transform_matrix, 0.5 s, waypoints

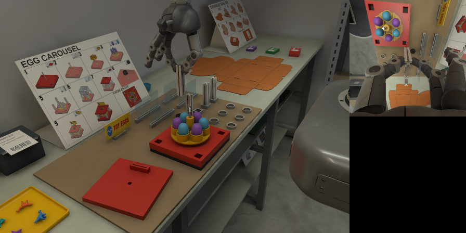R 576 -167 1029, 5 0 -100, 100 3 5, 12, tips 0 -18 176, 30 97 176, 0 17 178, -30 104 173. Base. Camera 87 510 1314, 53 -70 -48, -81 -59 -4
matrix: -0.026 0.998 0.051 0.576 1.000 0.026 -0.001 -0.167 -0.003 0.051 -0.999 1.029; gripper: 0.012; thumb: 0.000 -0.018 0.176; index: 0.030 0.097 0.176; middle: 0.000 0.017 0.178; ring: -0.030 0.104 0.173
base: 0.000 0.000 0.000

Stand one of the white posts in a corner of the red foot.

matrix: -0.027 0.998 0.048 0.566 1.000 0.027 0.002 -0.059 0.001 0.049 -0.999 0.987; gripper: 0.000; thumb: 0.000 -0.005 0.170; index: 0.030 0.095 0.176; middle: 0.000 -0.006 0.168; ring: -0.030 0.097 0.175
